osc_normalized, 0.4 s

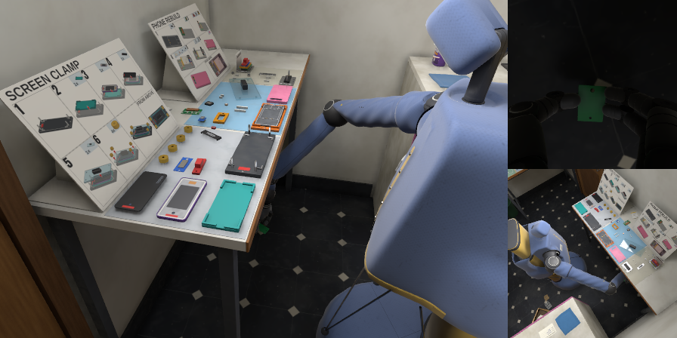R 768 -362 59, 17 -4 -99, -5 -100 4, 35, tips 0 -30 159, 15 28 160, -15 27 160. Base. Camera 107 823 1366, 42 -71 -56, -86 -51 0

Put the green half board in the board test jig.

[-0.334, 0.013, 0.086, -0.072, -0.386, -0.015, 0.74, 0.000, 0.000, 0.000, 0.000, 0.000, 0.000, 0.000, 0.000, 0.000, 0.000, 0.000, 0.001]
